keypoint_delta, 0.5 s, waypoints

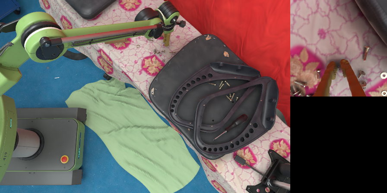R 85 1086 616, 3 100 1, 28 0 -96, 8. Camera 1103, -3 96 27, 100 3 0

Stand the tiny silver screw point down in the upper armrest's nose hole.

R500511501502500494499500503
